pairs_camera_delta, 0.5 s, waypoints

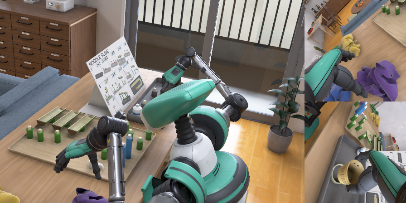R 77 -38 1946, -30 76 58, -57 34 -75, 62, tips 15 7 124, 24 83 125, 6 84 125, -10 42 56, -22 42 51. L -216 208 1204, -8 88 47, 94 23 -25, 96, tips 15 12 123, 21 -106 124, 4 -106 125, -13 -107 122, -28 -104 102. Base. Camera 975, 9 -88 -47

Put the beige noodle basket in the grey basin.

R: position x=-6 y=+17 z=+7 rotation rx=-0.1 ry=+0.3 rz=-0.7 grip=-15 thumb thumb_x=+1 thumb_y=+20 thumb_z=-1 index index_x=-1 index_y=-10 index_z=-1 middle middle_x=+0 middle_y=-9 middle_z=-1 ring ring_x=+0 ring_y=+0 ring_z=+0 little little_x=+1 little_y=+0 little_z=+0 | L: position x=+0 y=+0 z=+0 | base forward=+0 left=+0 turn_left=+0.0
